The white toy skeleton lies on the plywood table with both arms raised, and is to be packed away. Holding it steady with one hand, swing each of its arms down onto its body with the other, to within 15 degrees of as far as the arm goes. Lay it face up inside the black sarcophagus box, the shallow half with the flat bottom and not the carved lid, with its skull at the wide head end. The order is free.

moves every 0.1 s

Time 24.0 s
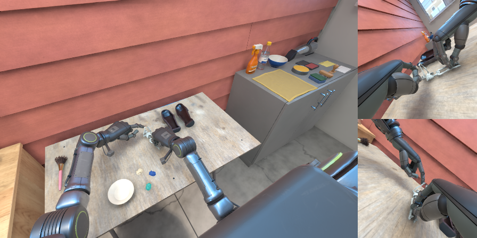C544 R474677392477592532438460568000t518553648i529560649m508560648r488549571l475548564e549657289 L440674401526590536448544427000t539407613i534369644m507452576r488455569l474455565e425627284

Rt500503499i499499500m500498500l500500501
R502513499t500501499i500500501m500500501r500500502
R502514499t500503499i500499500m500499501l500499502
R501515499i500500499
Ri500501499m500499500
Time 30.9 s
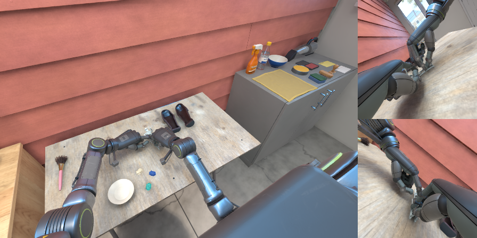C544 R474678392477591533438460568000t518551648i528561649m507560647r489548574l475547567e549658289 L453684393532590531432544442000t539407613i534370645m507452576r488455569l474455565e428627285

L484493486
L484487488500499500500
L487476495500497500500
R502515499 L490467503499495500500
R502510499 L491461512500492500500
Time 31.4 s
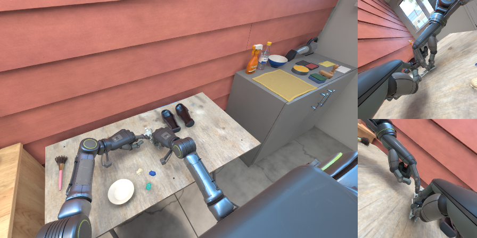C544 R474678392477591533438460568000t518551648i528561649m507560648r489548574l475547567e549658289 L447677390531590531433544440000t539407613i534370645m507452576r488455569l474455565e427632280

R502504499 L489463518500489500500
R502497499 L487475523500486500500
R501491499t501508498i499496499 L486487524500484500500
R501487499t501509497m500496498r500500499l500501499 L489496521500486500500
R500483499m500496498 L492499515501489500500
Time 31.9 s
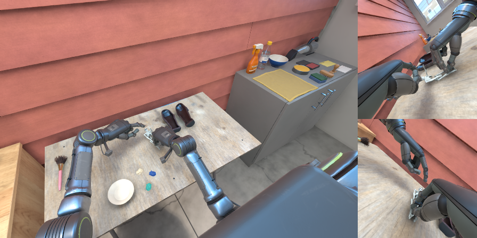C544 R475676391478593531438462569000t518552648i528561649m507561649r489548574l475547567e549657289 L442668398525590536446543428000t539407613i534370645m507452576r488455569l474455565e428630280

R500487499t500506498i499497499m500497499 L495499508
Rt501508497i499496498m500496498
Rt500503499i499498499m500498499r499501498l500500498
R500499499t500502499i500499499m500499499r499501499l501500500
Rt500503499r500500501
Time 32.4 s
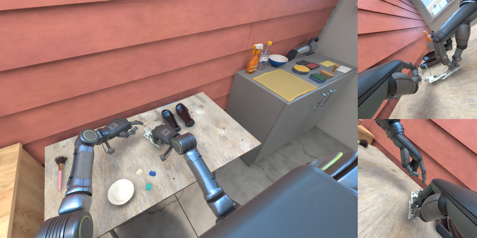C544 R475673391478593531438462569000t518551648i529562649m507561649r488549573l475548566e549657290 L440668401523590538450544426000t539407613i534370645m507452576r488455569l474455565e428630281

Rm500499500
Ri499498500r500500501
Rr500500499
R499500499 L500499497
Rt500502499
Rr500500501
